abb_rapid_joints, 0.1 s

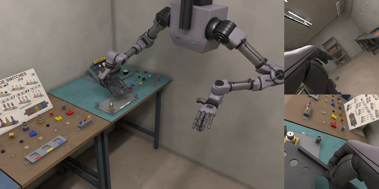R joints -23 46 110 29 -60 31, 353 -470 109, -20 4 -98, 96 -21 -21, 2, tips 15 38 123, 21 55 125, 5 55 124, -12 43 56, -28 40 51. L joints -38 49 137 141 54 -96, 378 374 228, 60 22 -77, -72 -26 -64, 96, tips 15 12 123, 26 -105 124, 5 -106 125, -16 -106 122, -40 -102 103. Torso joints 604. Base. Camera 1241 959 981, -57 -66 -49, -76 65 1
T_ROB_R: MoveAbsJ [-22.8,46.0,110.3,29.4,-60.0,31.1], vmax, fine, tool0;
T_ROB_R: g_MoveTo 1.6;
T_ROB_R: Set_thumb [15.1,38.2,123.5];
T_ROB_R: Set_index [21.1,54.9,125.0];
T_ROB_R: Set_middle [5.0,54.7,124.4];
T_ROB_R: Set_ring [-11.8,43.2,55.8];
T_ROB_R: Set_little [-27.8,40.2,50.8];
T_ROB_L: MoveAbsJ [-38.1,49.2,136.6,140.7,53.5,-96.1], vmax, fine, tool0;
T_ROB_L: g_MoveTo 96.0;
T_ROB_L: Set_thumb [15.0,12.0,123.1];
T_ROB_L: Set_index [25.9,-105.5,124.4];
T_ROB_L: Set_middle [5.0,-106.2,125.3];
T_ROB_L: Set_ring [-16.1,-106.3,121.7];
T_ROB_L: Set_little [-39.7,-102.0,103.2];
Set_torso [603.9];
Set_base [0.0,0.0,0.0];

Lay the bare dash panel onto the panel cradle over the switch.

T_ROB_R: MoveAbsJ [-21.6,42.2,111.0,23.0,-64.6,40.1], vmax, fine, tool0;
T_ROB_R: g_MoveTo 0.0;
T_ROB_R: Set_thumb [25.1,85.3,90.4];
T_ROB_R: Set_index [19.2,28.5,110.5];
T_ROB_R: Set_middle [5.0,31.7,109.3];
T_ROB_R: Set_ring [-11.7,42.8,55.8];
T_ROB_R: Set_little [-27.3,39.5,51.4];
T_ROB_L: MoveAbsJ [-38.1,49.2,136.5,140.7,53.5,-96.0], vmax, fine, tool0;
